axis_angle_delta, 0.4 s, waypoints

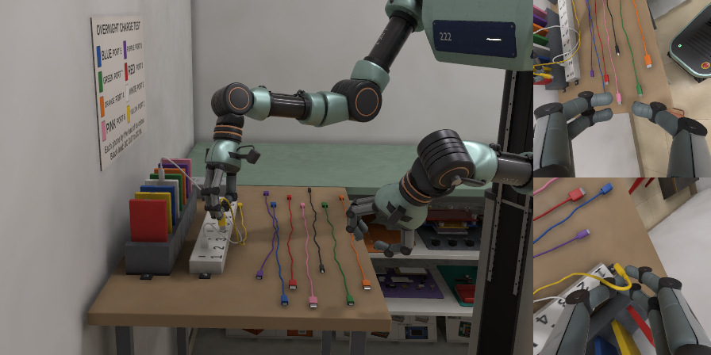R 637 -128 999, 26 32 -91, 79 48 39, 0, tips 0 -5 143, 12 11 146, -12 -2 144. L 446 123 996, 14 -61 -78, -61 57 -55, 22, tips 0 20 129, 12 -19 130, -12 -19 131. Base. Camera 1047 945 1398, -42 -87 -27, -90 43 1

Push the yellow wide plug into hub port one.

right position: 1.4 -3.3 -1.2; rotation: -0.77 -0.14 -0.63 10.6; gripper: 0.0; thumb: 0.0 2.6 -1.8; index: 0.0 -2.5 -1.3; middle: 0.0 -1.7 -1.1
left position: 0.0 0.0 0.0; gripper: 2.2; thumb: 0.0 -0.1 0.0; index: 0.0 0.0 0.0; middle: 0.0 0.0 0.0
base: 0.0 0.0 0.0
